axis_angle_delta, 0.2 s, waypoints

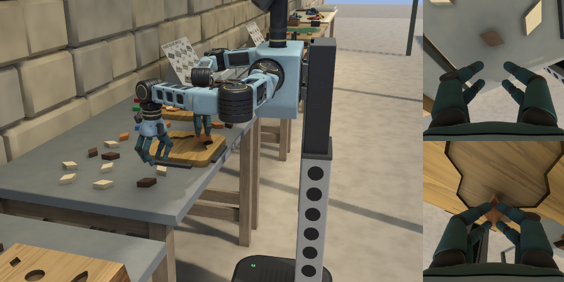R 328 29 78, 0 0 -100, 42 -91 0, 6, tips 19 -10 130, 19 12 130, -19 12 130, -19 -10 130. L 392 391 114, 0 0 -100, -57 -82 0, 32, tips 19 24 131, 19 -24 132, -19 -24 131, -19 24 131. Base. Camera -93 1655 672, 22 -91 -35, -97 -23 -1

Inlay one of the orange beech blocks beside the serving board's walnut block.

right position: -0.2 0.0 -0.1; rotation: 0.24 -0.12 0.96 1.6; gripper: 0.0; thumb: -0.1 1.0 -0.5; index: 0.0 -1.6 -0.8; middle: 0.0 -1.6 -0.8; ring: 0.0 1.6 -0.8
left position: 0.0 0.0 0.0; gripper: 3.1; thumb: 0.0 -0.1 0.0; index: 0.0 0.0 0.0; middle: 0.0 -0.1 -0.1; ring: 0.0 0.0 0.0
